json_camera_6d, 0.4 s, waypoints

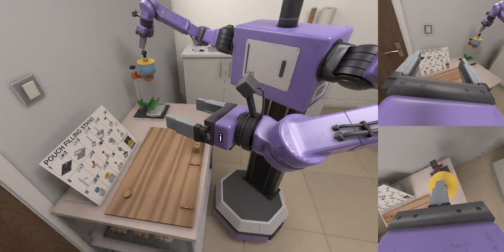R -268 -455 1028, -35 59 72, 42 -59 69, 0. L -2 -29 397, -79 -27 55, 61 -41 68, 94. Base. Camera 710, -6 -78 -62
{"right": {"position": [-0.268, -0.455, 1.028], "rotation": [-0.835, -0.549, 0.043, 0.422, -0.588, 0.690], "gripper": 0.000}, "left": {"position": [-0.002, -0.029, 0.397], "rotation": [-0.037, -0.870, -0.491, 0.609, -0.409, 0.679], "gripper": 0.094}, "base": [0.000, 0.000, 0.000]}

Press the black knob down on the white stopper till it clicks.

{"right": {"position": [-0.275, -0.460, 0.989], "rotation": [-0.835, -0.549, 0.042, 0.422, -0.589, 0.690], "gripper": 0.033}, "left": {"position": [-0.001, -0.029, 0.396], "rotation": [-0.036, -0.870, -0.492, 0.609, -0.409, 0.679], "gripper": 0.094}, "base": [0.000, 0.000, 0.000]}
